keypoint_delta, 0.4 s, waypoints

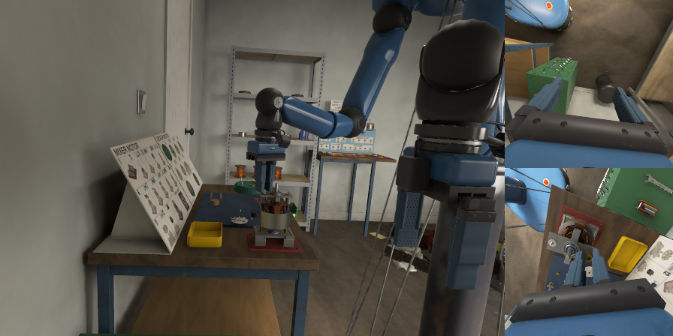R 43 188 838, 0 100 0, -81 0 -58, 17. L 219 150 355, 0 100 0, 7 0 -100, 94. Base. Camera 350, 1 16 99, 100 -6 0

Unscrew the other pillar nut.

R500500501490499476511499523 L500500500 B500500500
